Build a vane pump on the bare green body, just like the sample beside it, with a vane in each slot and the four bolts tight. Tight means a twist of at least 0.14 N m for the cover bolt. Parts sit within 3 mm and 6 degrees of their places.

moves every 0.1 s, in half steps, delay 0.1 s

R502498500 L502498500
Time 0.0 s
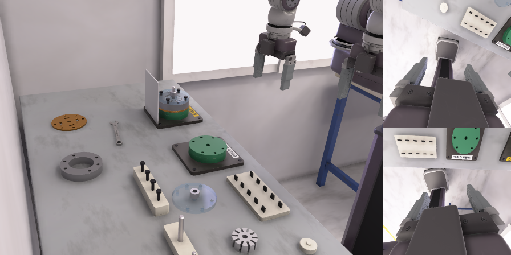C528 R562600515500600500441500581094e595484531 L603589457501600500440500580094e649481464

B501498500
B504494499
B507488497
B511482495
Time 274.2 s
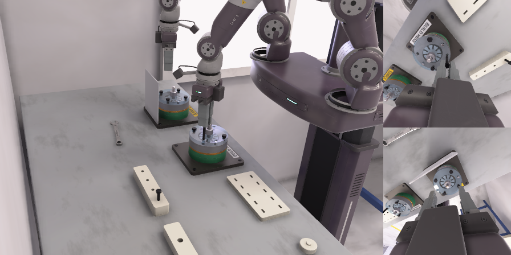C528 R486619587500600500492500600056e530509580 L519634508501600500451501413012e560521499

L504508497
L504510499
L504510499
L502510500
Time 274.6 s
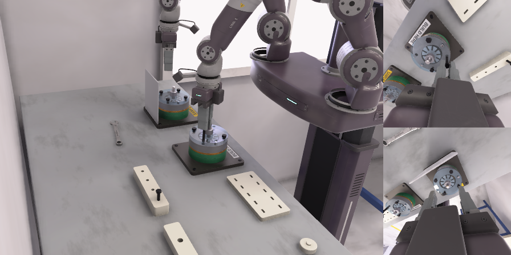C528 R486619587500600500492500600056e530509580 L519636508501600500451501413012e558523499

L502510500
L502510500
L504508499
L504508499
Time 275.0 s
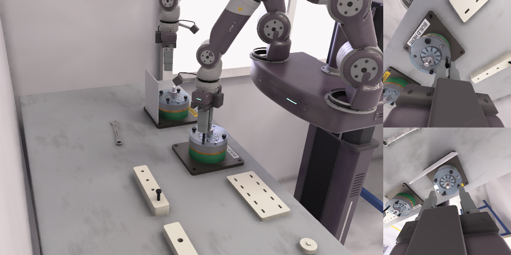C528 R486619587500600500492500600056e530509580 L519639508501600500451501413012e557524499

L504510499
L502510500
L502508500
L504508499
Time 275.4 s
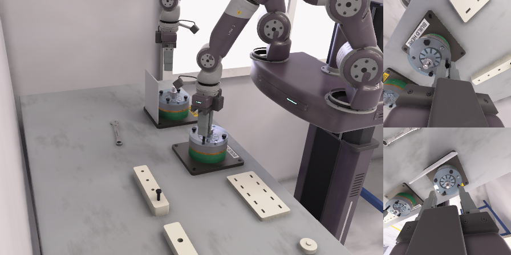C528 R486619587500600500492500600056e530509580 L519641508501600500451501413012e556526499

L504510499
L504510499
L504510499
L504510499
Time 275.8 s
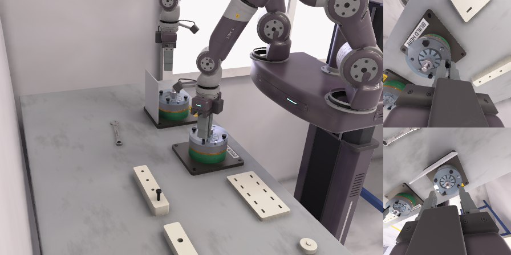C528 R486619587500600500492500600056e530509580 L519643508501600500451501413012e555527500

L504508499
L504506499
L502498500500500500500
hold
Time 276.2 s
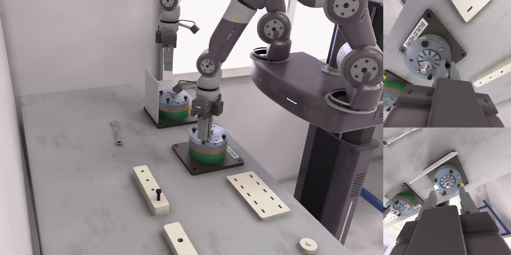C528 R486619587500600500492500600056e530509580 L519645508501600500451500413012e554528500

hold
hold
hold
hold
L504498499502522500500
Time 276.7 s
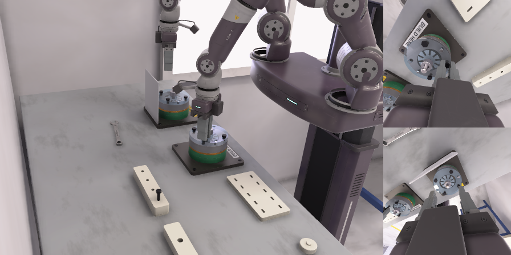C528 R486619587500600500492500600056e530509580 L519645508501600500451500413012e555528500

L504498499502550500500
L504498499502576500500
L504498499502594500500
L504498499502602500500
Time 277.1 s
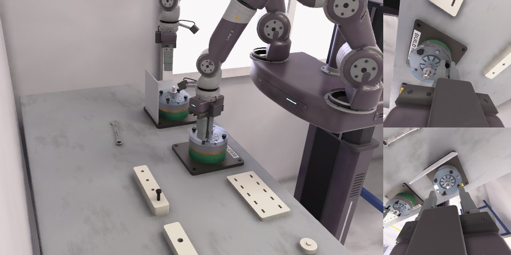C528 R486619588500600500492500600056e530509580 L519645508501600500419501441012e555528500

L504498499500604500500
L504498499500604500500
L504498499502604500500
L504498499502606500500
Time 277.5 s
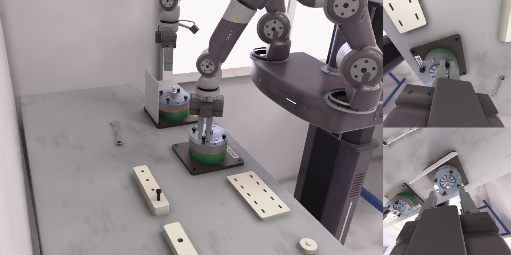C528 R486619587500600500492500600056e530509580 L519645508501600500401501515012e555528500

L504498499500604502500
L504498499500606502500
L504498499500606500500
L504498499500606500500
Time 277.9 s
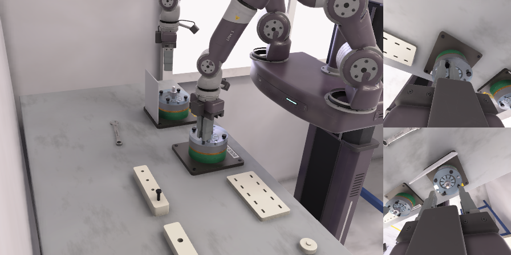C528 R486619587500600500492500600056e531509580 L519645508501600501442500581012e555528500

L502498500500604500500
L502498500500604500500
L502498500500604500500
L502498500500604500500
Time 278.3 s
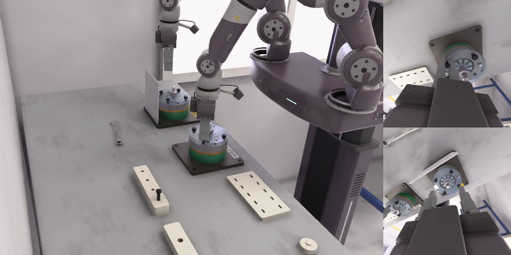C528 R486619587500600500492500600056e531509580 L519645508501600500516499599012e555528500

L502498500502606500500
L502498500502606500500
L502498500500604502500
L504500499500604502500
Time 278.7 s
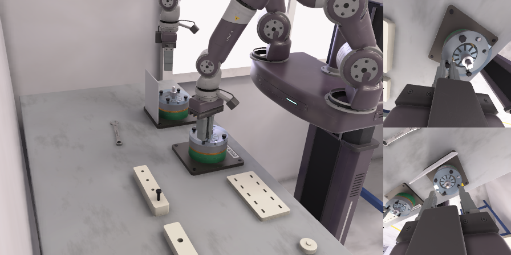C528 R486619587500600500492500600056e530509580 L519645508502600501581498558012e554528500

L504500499500604502500
L504500499500604502500
L504500499500606502500
L504500499500604500500
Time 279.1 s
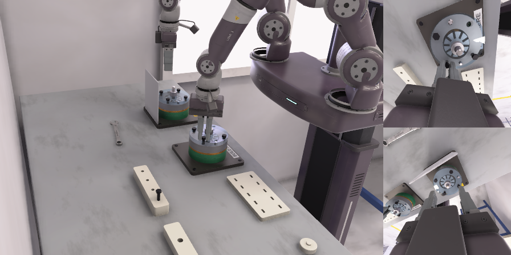C528 R486619587500600500492500600056e530509580 L519645508501600500599499483012e555528500

L504500499502604500500
L504500499502606500500
L504500499500604502500
L504500499500592502500
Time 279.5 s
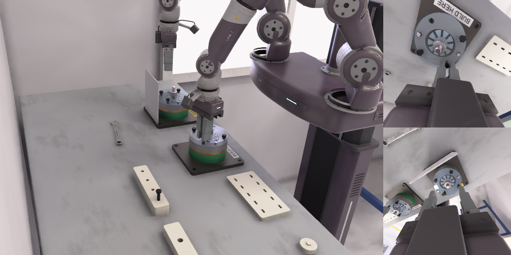C528 R486619587500600500492500600056e530509580 L519645508501600501557500418012e555528500

L504500499500576500500
L504500499500558500500
L504500499500542500510
L504500499500524500508
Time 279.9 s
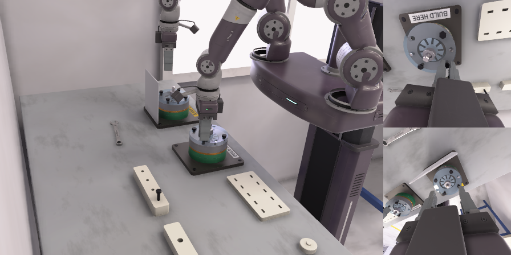C528 R486619587500600500492500600056e530509580 L519645508501600500508500400014e555528500

L502498500500506500500
L502498500500484500500
L502498500500466502500
L502498498500440502500
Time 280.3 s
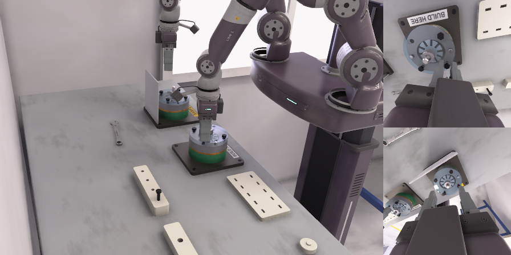C528 R486619587500600500492500600056e530509580 L519645508501600500510500400020e555529500

L502498498500418500500
L502498500500402500500
L502498500500394500500
L502498500500390500500
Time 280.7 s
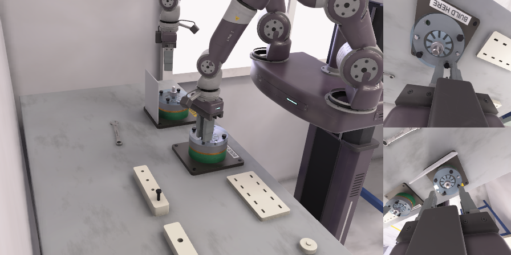C528 R486619587500600500492500600056e530509580 L519645508501600500567500426020e555528500

L504498499500390500500
L504498499500390500500
L502500500500392500500
L502500500500390500500
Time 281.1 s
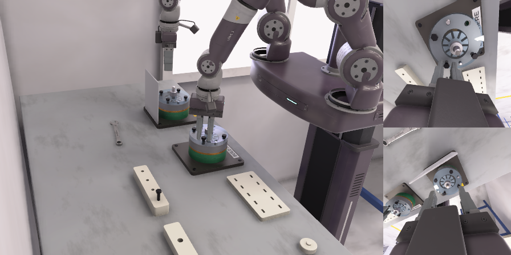C528 R486619587500600500492500600056e530509580 L519645508500600500600500499020e555528500

L502498498502390500500
L502498498502390500500
L504498499500390498500
L504498499500390498500
